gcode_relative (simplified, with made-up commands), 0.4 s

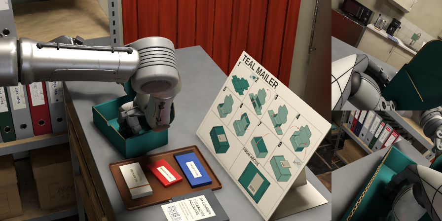R 598 -89 878, 0 0 -100, 19 98 0, 44, tips 14 20 134, 24 79 135, 6 82 135, -11 83 132. L 687 18 994, -7 -91 -41, -100 8 -1, 22, tips 15 -30 134, 25 -68 135, 7 -69 135, -12 -69 131. Base. Camera -218 -1164 1864, 56 62 -55, 74 -67 0

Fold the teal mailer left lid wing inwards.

T1 G91 G1 X0.0 Y-0.4 Z-0.1 A0.0 B0.0 C0.0 S49.1
T1 M100 (thumb) 0.0 -1.2 -0.2
T1 M100 (index) 0.3 3.6 -0.1
T2 G91 G1 X2.5 Y-2.8 Z-0.3 A0.0 B0.0 C0.0 S3.4
T2 M100 (thumb) 0.2 -1.6 -0.4
T2 M100 (index) -0.4 -1.4 0.2
T2 M100 (ring) -0.2 -1.2 -0.3
